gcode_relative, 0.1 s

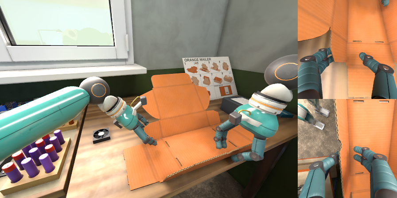R 479 -178 45, -1 24 -97, 88 47 10, 27, tips 0 -21 146, 12 24 147, -12 23 147. L 519 66 37, 29 -56 -77, -89 -46 0, 58, tips 0 39 146, 12 -37 146, -12 -36 147. Base. Head 9 24. Camera 198 15 318, 90 15 -40, 16 -99 0

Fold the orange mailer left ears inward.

T1 G91 G1 X-1.3 Y-2.6 Z3.4 A3.0 B-0.1 C0.0 S16.5
T1 M100 (thumb) 0.0 1.2 0.1
T1 M100 (index) 0.0 -1.8 0.2
T1 M100 (middle) 0.0 -2.3 0.5
T2 G91 G1 X0.1 Y0.3 Z-0.3 A0.0 B0.0 C0.0 S58.6
T2 M100 (middle) 0.0 -1.1 0.4
